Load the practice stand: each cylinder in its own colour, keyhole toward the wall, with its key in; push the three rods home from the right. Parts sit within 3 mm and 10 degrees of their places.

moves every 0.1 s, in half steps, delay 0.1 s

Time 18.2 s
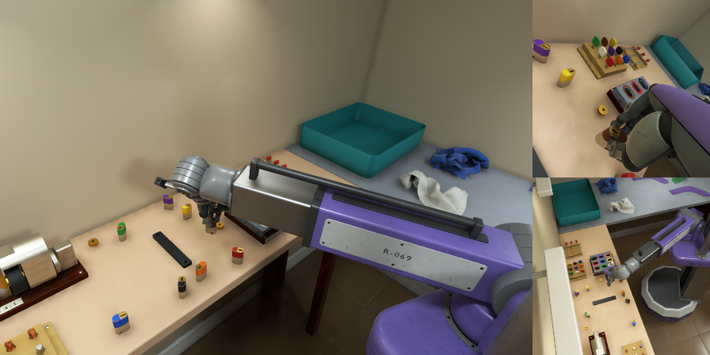C532 R481644431500600500543500591012t515534622i524561623m506560623r492529564l483531557e496594395

R559494626502542501500
R558496623500542500500
R548502604501534498500
R534510571501522498500
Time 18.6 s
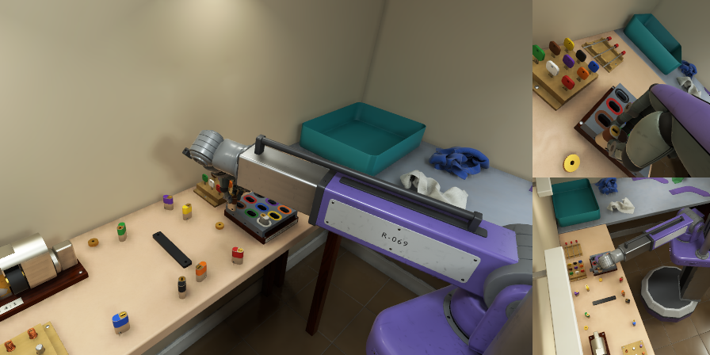C532 R493644456500600499567500574012t515534622i524561623m506560623r493529564l483531557e498594419

R520514538503512499500
R509508516503506499500
hold
hold
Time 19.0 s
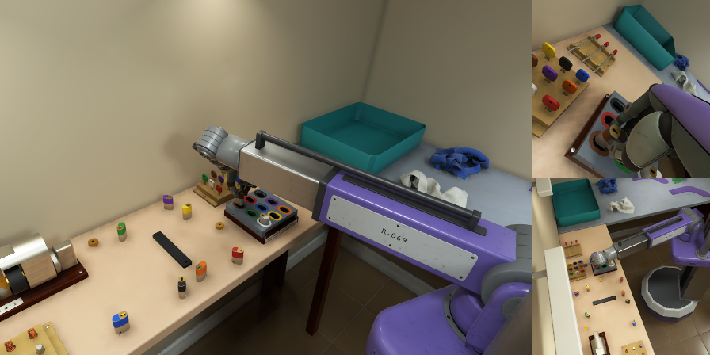C532 R494646460501600500570499572012t515534622i524561623m506560623r493529564l483531557e499596424

hold
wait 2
R502496496
hold
hold
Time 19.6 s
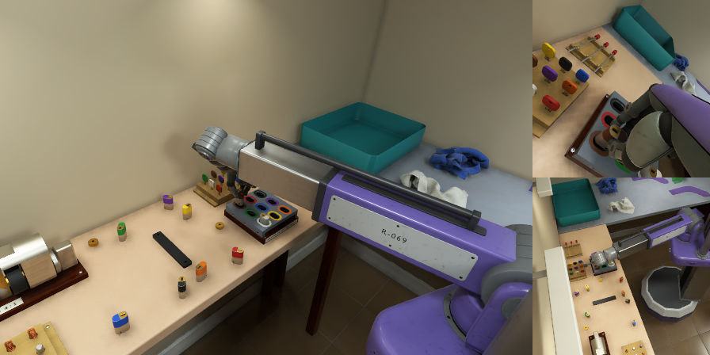C532 R494646459501600500570499572012t515534622i524561623m506560623r493529564l483531557e499596423

hold
R503500499500502500500
R503506499501504498500
R503512499
R503514499
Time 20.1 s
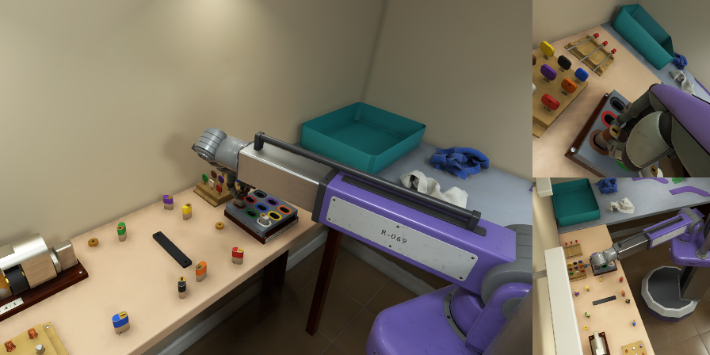C532 R494647459502600501571498570012t515534622i524561623m506560623r493529564l483531557e498598423

R503518499t500515494i498492498m500492497
R503522499
R503522499
R503516499
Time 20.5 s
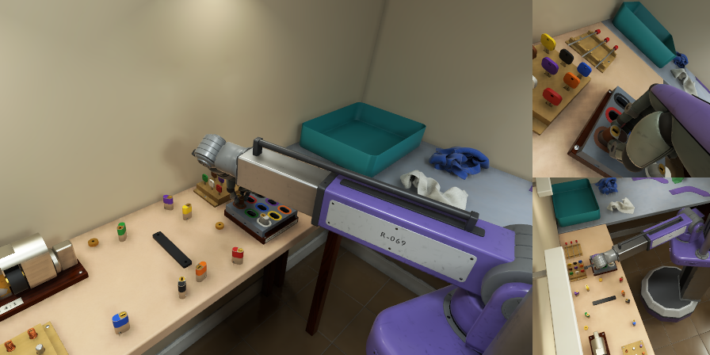C532 R494652459502600501571498570012t514534622i523561623m507560624r493529564l483531557e498602423

R503508499
hold
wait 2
R503498499t501508497i499496499m499495498r500500499l501500500
R503500499t501500500i501500500m500499500r500500501l501500500
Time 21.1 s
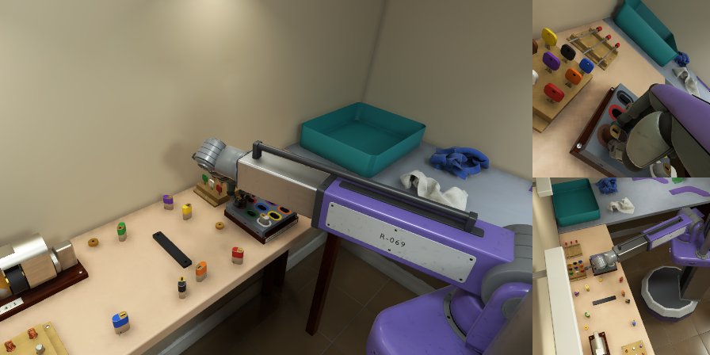C532 R494653459502600501571498570012t514534622i523561623m507560624r493529564l483531557e498603423

Rt500499500i500501500m500501500r499500500l500500501
Rr500500499l500500501
Rt499500500i499501500m500501500r500500499
R503494499t500499500i500501500m500502500
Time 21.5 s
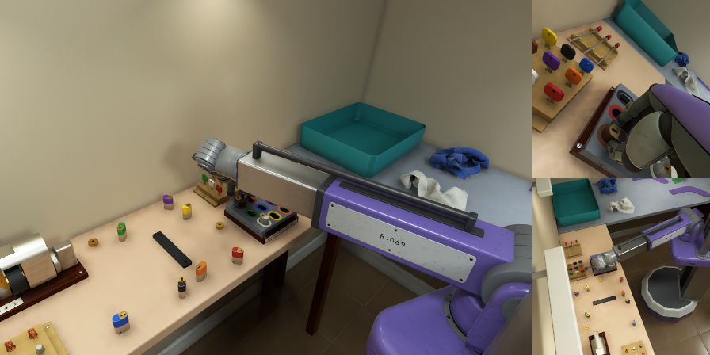C532 R494654459502600501571498570015t515532622i523563623m507562624r493529565l483531557e498603423

R500476500500498500500t500495500i500505500m500505500r500500501
R488460500498494499500t500492499i500508500m500509499r499500503l500500502
R450464505497476496500t500494500r499501509l500500509
R407484508494458494500i500503500m499504499l500500506
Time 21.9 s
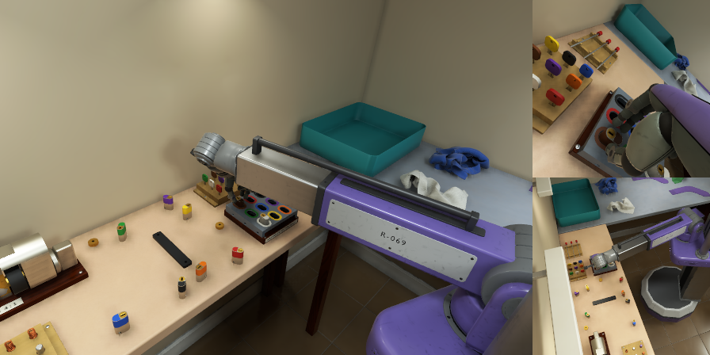C532 R488648460504600500563498578030t514525622i523570623m507570623r492529570l483531562e495598423

R381500510493446492500r499501506l500501509
R372506510493442492500r499502504
R370508509495440493500r500501503l500501505
R368508508496440491500r500501503
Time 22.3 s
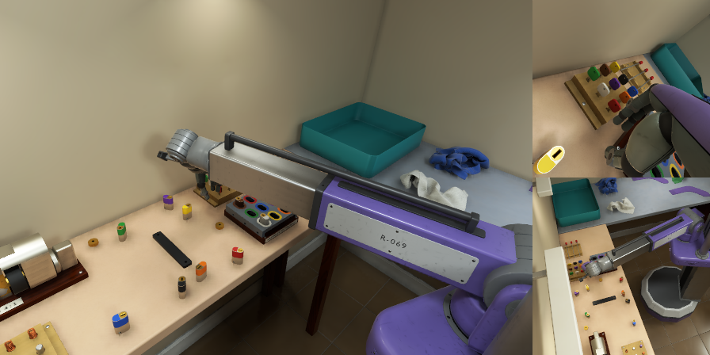C532 R466649462510599497533499594031t514525622i523570623m506570623r491531576l482531568e478599424

R375510507498442492500l500501502
R384512508498446492500l500501502
R411514504498458495500
R442514502499472497500
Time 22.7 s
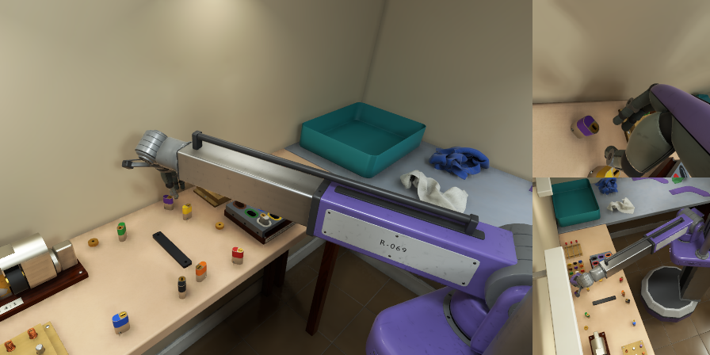C532 R443651464518598500498500600031t514525622i523570623m506570623r491531578l482532570e462601425

R472510501l500500501
R491502500501494503500
hold
hold
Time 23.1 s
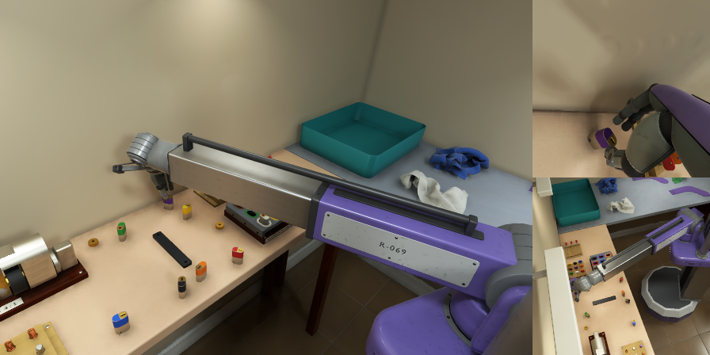C532 R439653464517598502491500600031t514525622i523570623m506570623r491531578l482532570e460602425

R503498499
R504500500500502500500
R504504502500504500500
R504510502
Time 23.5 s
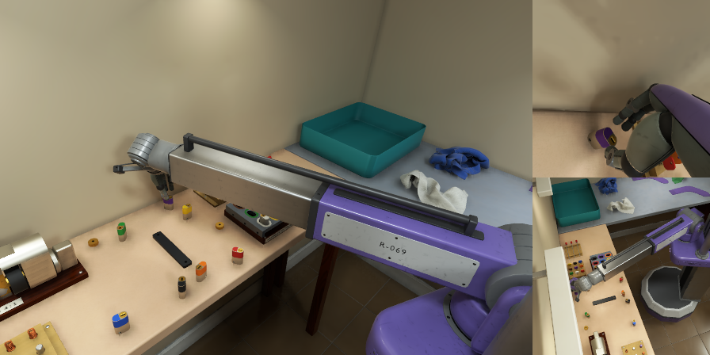C532 R439654464517598501492500600031t514525622i523570623m506570623r491531578l482532570e460603425

R504518500
R504520500
R503518499
R503512499
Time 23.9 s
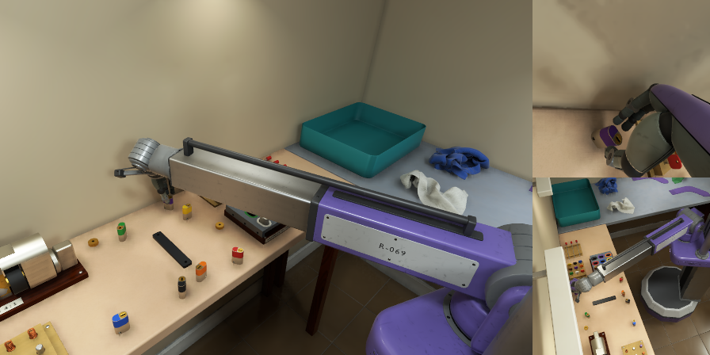C532 R440658464517598501493500600031t514525622i523570623m506570623r491531578l482532570e460606425

hold
hold
hold
R500498500t501504500i500498500m500497500
R500500500t501505500i500497500m500495500
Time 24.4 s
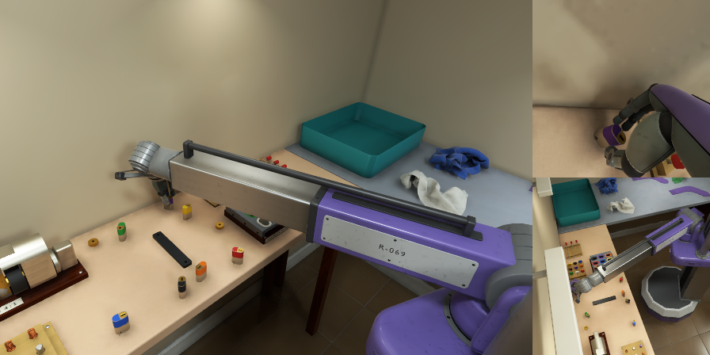C532 R440659464517598501493500600030t515525622i523569623m506570623r491531578l482532570e460607425

Rt500505500i500497500
R503500499t500505500i500496500m500495500
Rt500504500m500495500
Rt500504500i500496500
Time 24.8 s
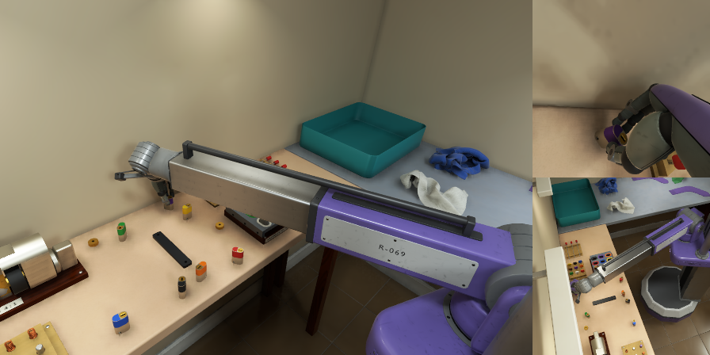C532 R439659464517598501493500600018t515531622i523565623m506563623r491531578l482532570e459608425

R503496499t500504500i500496500m500495500
Rt500499500i500496500m500495500
Rt500499500i500501500m500497500
Rt501507498i500498500m500499499r500500499
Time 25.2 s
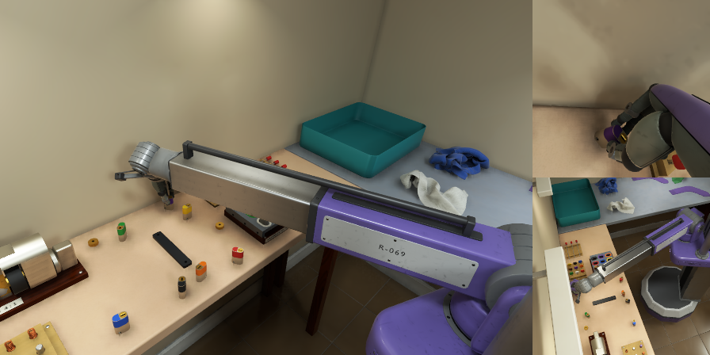C532 R439659464517598501493500600016t515530623i524563623m506559623r491531578l482532570e460608425

Rt501515495i499495499m500497498r500499496l501500497
Rt502518493i499492498m500495497l502499496
Rt501515494m500493496r500499496
Rt502515495i499491498m500491496r500499496l501499496
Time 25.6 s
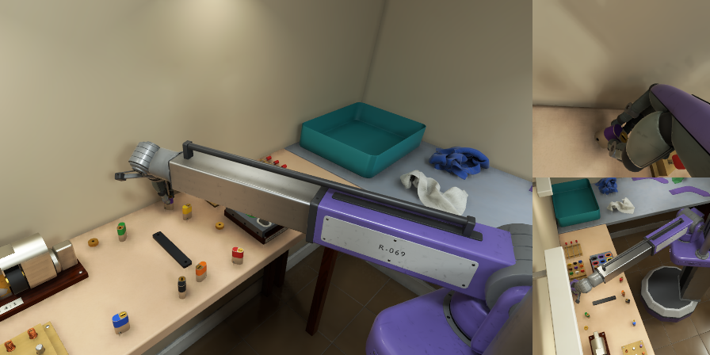C532 R439659464517598501493500600012t515535621i524563623m506561623r492531575l483531566e460608425

Rr500499496l501499496
Rr500499496
Ri499493498m499492497r500499496l501500496
hold
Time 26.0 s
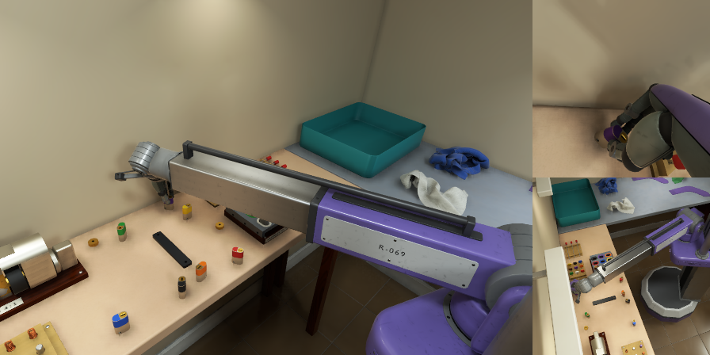C532 R439659464517598501493500600012t515533622i524561623m507560622r492529571l484530562e460608425

R503492499r500499496l501500497
R505472498500498500500r500499496l500500497
R514450499500490500500
R539442499500468500500r500500496
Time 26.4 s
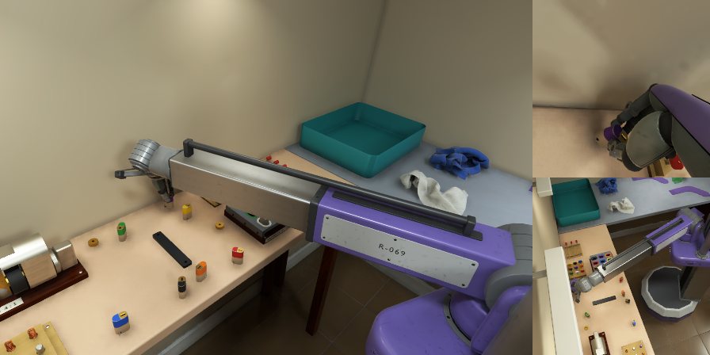C532 R440655464517598502490500600012t515534622i524562623m506560623r492528567l483530558e461603425

R566448500500444500500
R584462500500430500500
R591474500500424500500r500500497
R591480500499424502500
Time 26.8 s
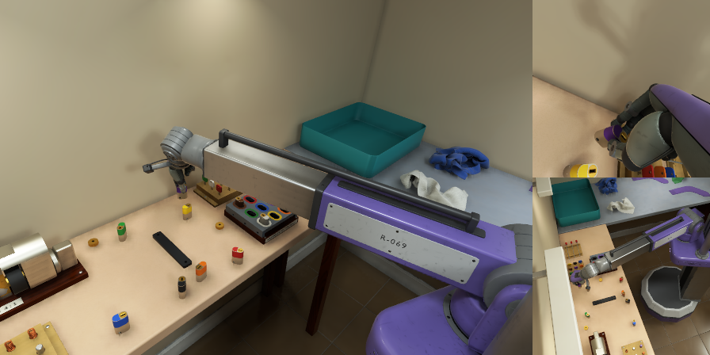C532 R455647465516598509449500586012t515534622i524562623m506560623r492528565l483530557e486597425

R590482501499422502500
R590482501500424500500
R590484501500424500500
R589484500500424500500
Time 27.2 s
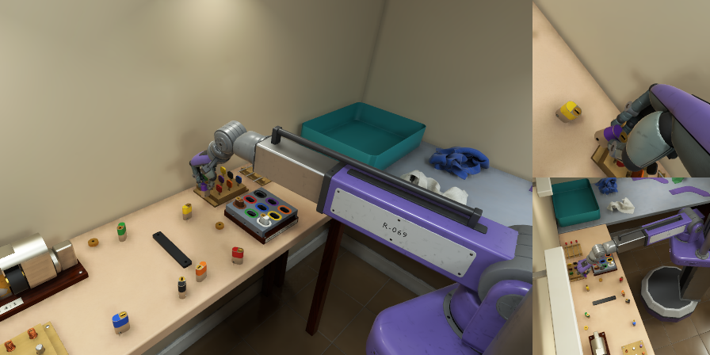C532 R472644465509598515412500548012t515534622i524562623m506560623r492528565l483530557e514595431

R589484503499422502500
R589482503499422502500
R589482503498424499500
R590484501498424499500
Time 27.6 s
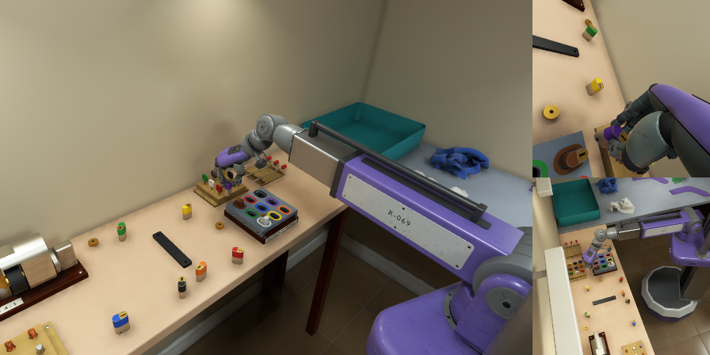C532 R489641465499598518400499497012t515534622i524562623m506560623r492528565l483530557e534592442

R592484502498422499500
R589486503498422499500
R588490505496422498500t503515494i498492498
R588502505497424496500
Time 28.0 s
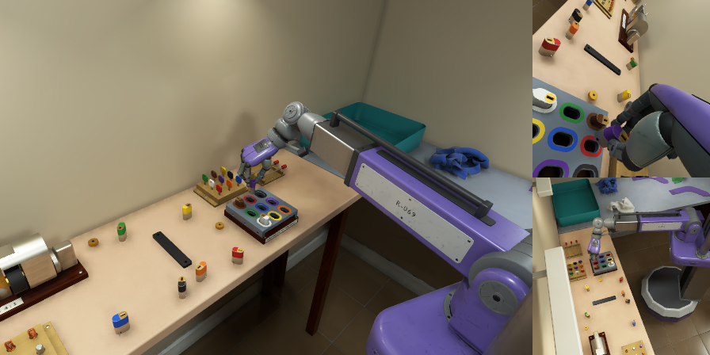C532 R507639466489598516416499446012t515534622i524562623m506560623r492528565l483530557e547590455

R582514504499430497500
R558532502499450497500
R531540501497472496500
R513530500
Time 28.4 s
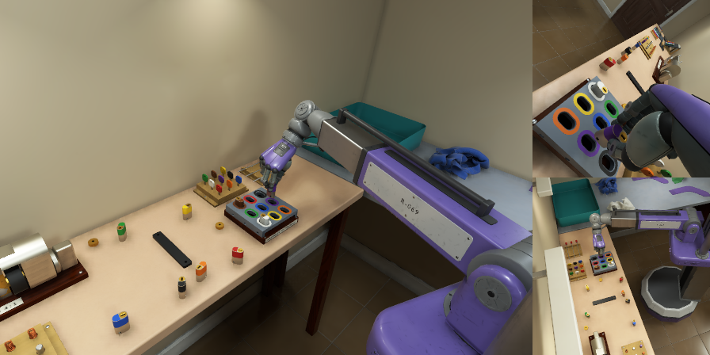C532 R518644466485598511440500420012t516534622i524562623m506560623r492528565l483530557e552595463

hold
hold
hold
R503498499
R504502502495498502500
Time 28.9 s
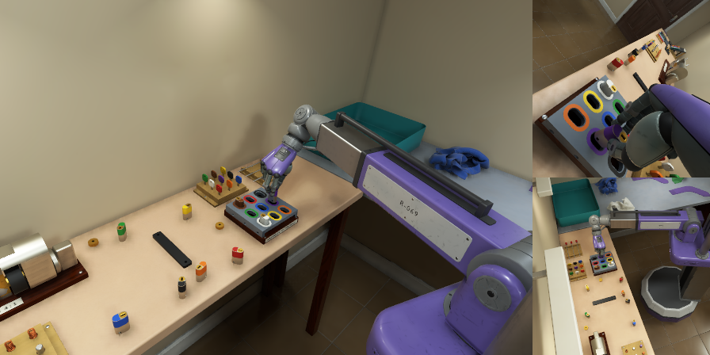C532 R519646466486598510441500420012t516534622i524562623m506560623r492528565l483530557e552596463

R504506505492494502500
R504508505
R502508501
R501508498
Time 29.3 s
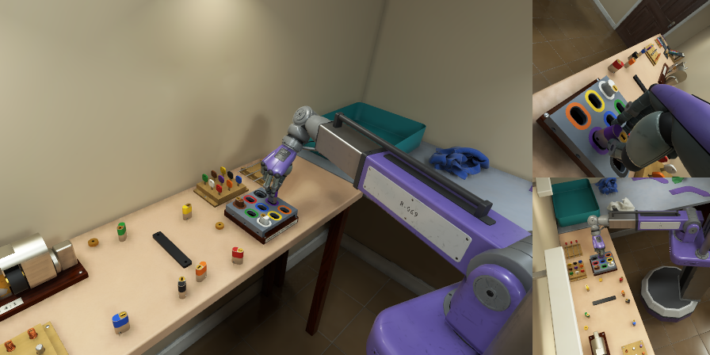C532 R519648467485599506443497418012t516534622i524562623m506560623r492528565l483530557e552599466

R501510498
R503510499
R503510499
R503510499
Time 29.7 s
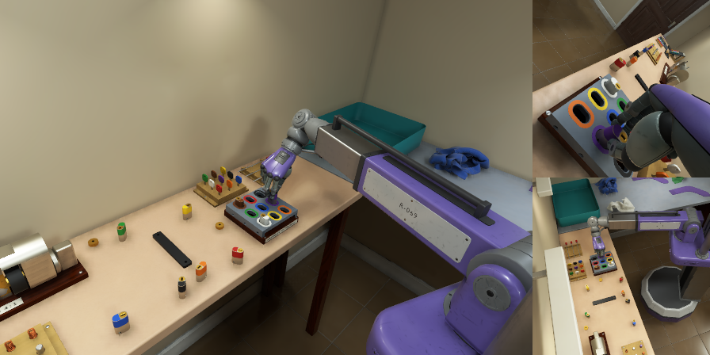C532 R519650467485599506443497418012t516534622i524562623m506560623r492528565l483530557e552601466

R503510499
R503508499
R503508499
R503506499
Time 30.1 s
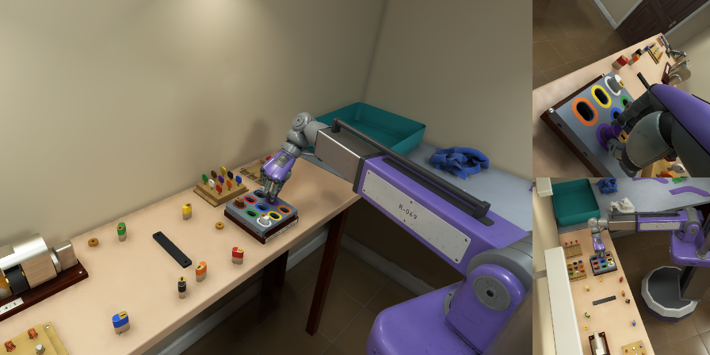C532 R519652467485599506443497418012t516534622i524562623m506560623r492528565l483530557e552603466

hold
hold
hold
R501500498t501508497i499495499m500495498r500500499
Rt500501500i500499500m500499500r500500499l500501500
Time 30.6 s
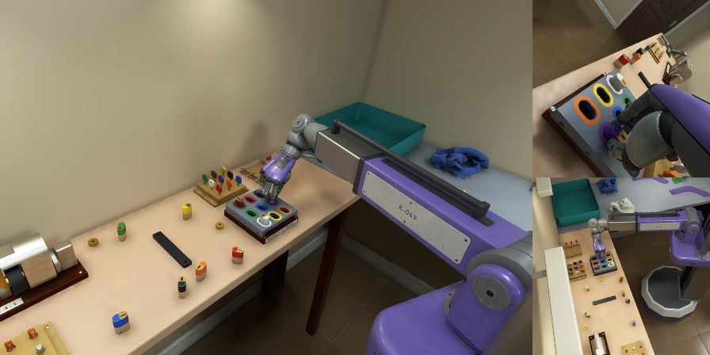C532 R519654467485599506443497418012t516534622i524562623m506560623r492528565l483530557e552604466

R503500499t500499500i500501500m500501500r499500500l499500500
Rr499500500l500499500
Rt500499500i500501500m500501500r501500500l500499500
R501494498i500501500m500501500r501500500l501500500
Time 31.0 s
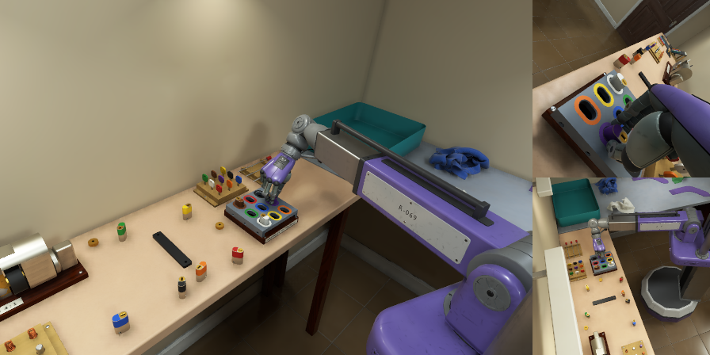C532 R519654467485599506443497418016t515532622i524564623m506562623r492528565l482530556e552604466

R499470497500502500500t500496500i500505500m500505500
R490448497502510501500t500494500i500506500m500507500r499500503l500501505
R454450489504534502500r499502506l500500507
R416470479504562502500i500502500r499502507l500501509
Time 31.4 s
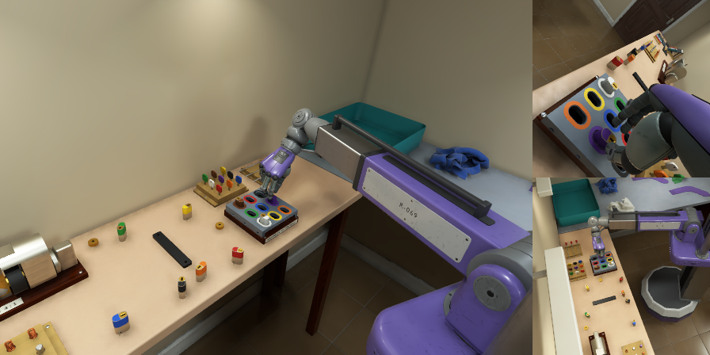C532 R515647466486599509435497424027t515527622i524569623m506568623r492529568l483530560e550597463

R392492473504578502500i500499500r500501505l500501505
R386508472505584503500i500499500r500501503
R386516472507584504500r500501503l500501502
R385516474508584502500l500501503
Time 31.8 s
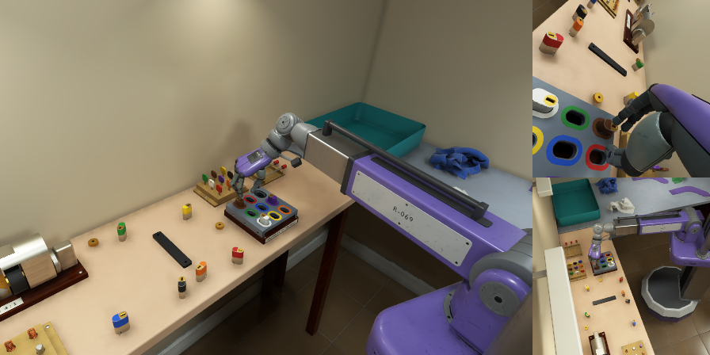C532 R493647461494598518405499469028t515526622i524569623m506569623r492530574l482531565e538598445

R385514474508584502500r499501503
R383514473509584500500r499500503l500501505
R385516474507582499500l500501502
R388514476507580499500r500500501l500500502
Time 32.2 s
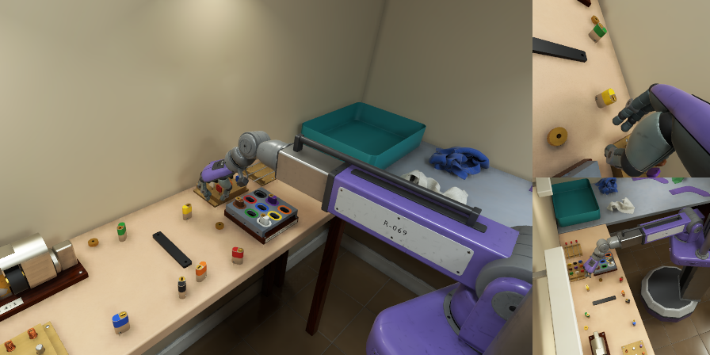C532 R470651457507597522403501526028t515526622i524569623m506569623r491531578l482532569e515600427

R408510482506566501500l500500502
R434506487506546501500l500500501
R465502493504524500500l500500501
R489500496502510501500
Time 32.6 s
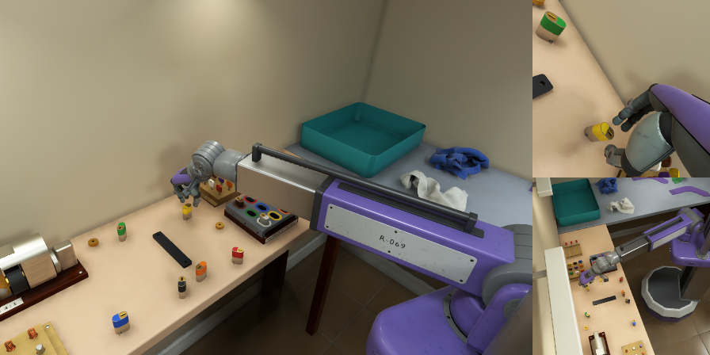C532 R456653454515597521418500557028t515526622i524569623m506569623r491531578l482532570e496602418

hold
hold
hold
R500512500500502500500t500504500i500497500m500496500
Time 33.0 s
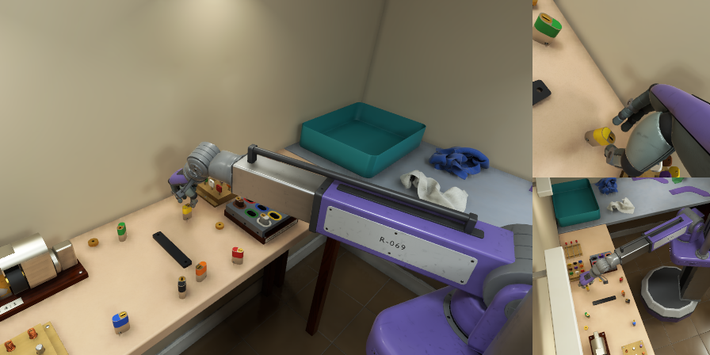C532 R456653454515597521419500558028t515526622i524569623m506569623r491531578l482532570e495603418

R499526502501504498500t500506500i500495500m500494500
R500530500
R502524501t500505500i500495500m500494500
R503512499t500505500i500495500m500494500
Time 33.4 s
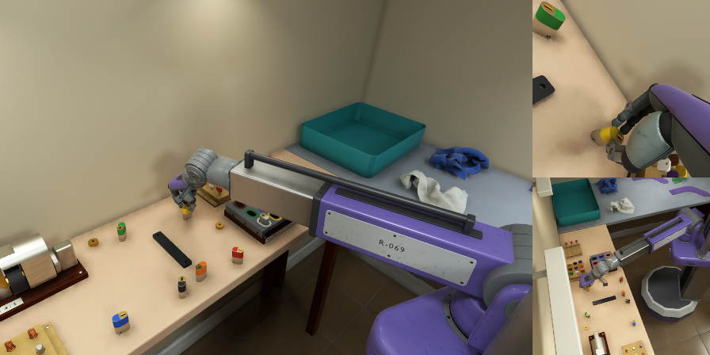C532 R456658454516596521420500560017t516532622i524564623m506563623r491531578l482532570e494607418

Rt499505500m500494500
Rt500501499i499500500m500498499
Rt500507497i499498500m500496498r500500498l501500500
Rt501513495i499495499m499494497r500499496l501499497
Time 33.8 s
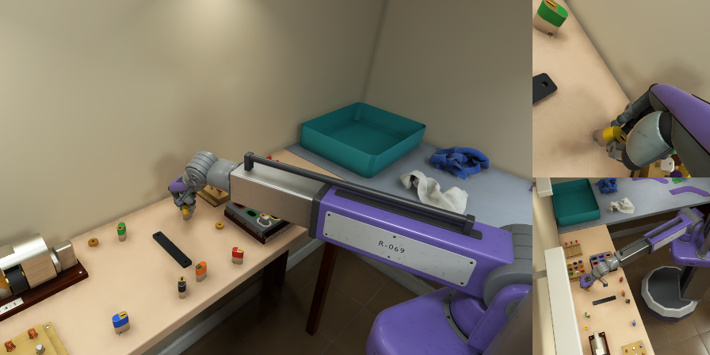C532 R456659454516596521420500560013t515533622i523562623m507561623r491531578l482532570e494608418

Rt502516494i499493498m499492496l502499496
Rr500499496
Rt501515494i499492498m500491496r500499496l502500496
Rr500499496l501499496
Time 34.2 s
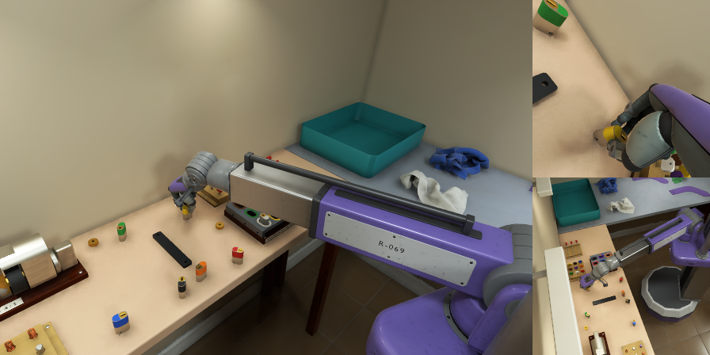C532 R456659454516596521420500560012t516534622i523562623m506560623r491530574l483531565e494608418

R504484500499498502500r500499496
R512462500499494502500r500499496l501499496
R539448496500478500500r500499496
R579450493500452500500
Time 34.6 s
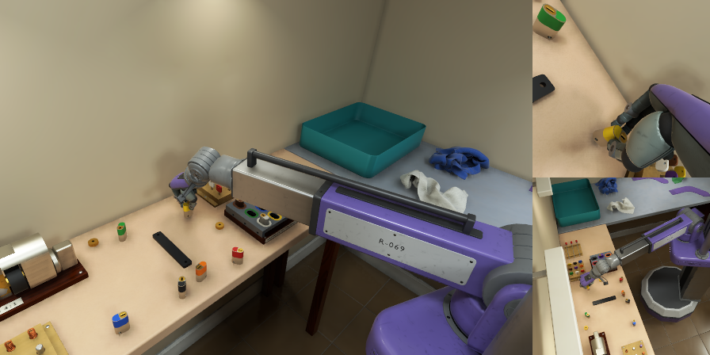C532 R458653454514597522416500555012t516534622i524561623m507560623r492529570l484530560e499603418

R612462490500434500500r500499496l500501498
R626470491500424500500
R626476491500422500500r500500496
R626478491498422499500r500500497l500501499
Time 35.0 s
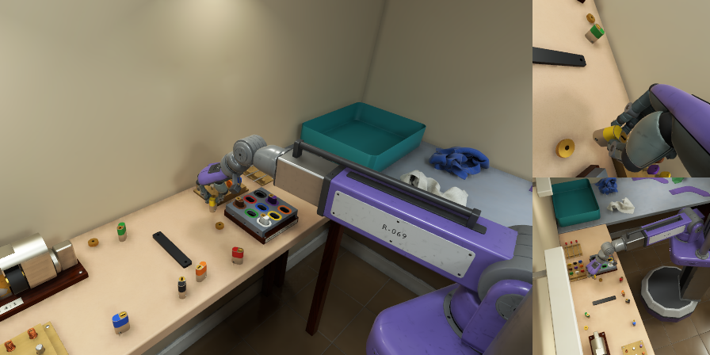C532 R481647452503596526400500508012t515534622i524561623m507560623r492528567l483531558e527598424

R627476492498422499500
R626476491500422500500r500500497
R623480492500422500500
R622486493498424499500
